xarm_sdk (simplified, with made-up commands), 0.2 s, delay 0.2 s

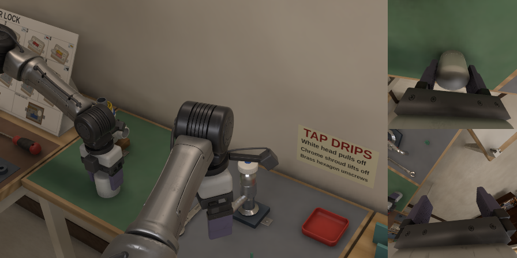R 603 -151 307, 0 0 -100, 0 -100 0, 94. L 461 299 41, 0 0 -100, 65 -76 0, 58. Base. Camera 417 -823 1003, 19 77 -60, 96 -29 -6
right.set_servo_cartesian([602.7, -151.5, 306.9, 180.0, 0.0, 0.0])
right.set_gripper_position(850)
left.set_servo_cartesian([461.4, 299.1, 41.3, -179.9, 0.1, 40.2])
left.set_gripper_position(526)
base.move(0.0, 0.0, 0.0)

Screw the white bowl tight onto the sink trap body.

left.set_servo_cartesian([462.8, 309.6, 105.0, -180.0, 0.0, 45.5])
left.set_gripper_position(464)
base.move(0.0, -0.1, 0.0)
